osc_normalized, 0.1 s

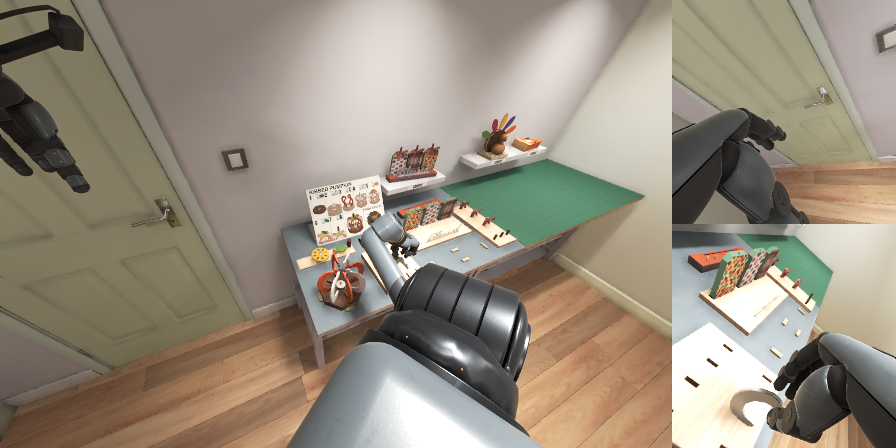R 235 -671 175, 0 0 -100, -48 -88 0, 20, tips 16 29 124, 25 65 124, 6 65 125, -13 40 67. L 588 -80 661, 0 0 -100, -100 0 0, 96, tips 17 13 122, 29 -106 123, 6 -107 125, -18 -107 121. Camera 100 -69 813, 44 -61 -65, -81 -59 0

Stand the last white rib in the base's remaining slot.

[-0.006, -0.012, -0.003, 0.005, 0.000, -0.017, 0.59, 0.000, 0.000, 0.000, 0.000, 0.000, 0.000, 0.000, 0.000, 0.000, 0.000, 0.000, 0.000, 0.000, 0.000, 0.000, 0.000, 0.000, 0.000, -1.00, 0.000, 0.000, 0.000, 0.000, 0.000, 0.000, 0.000, 0.000, 0.000, 0.000, 0.000, 0.000]
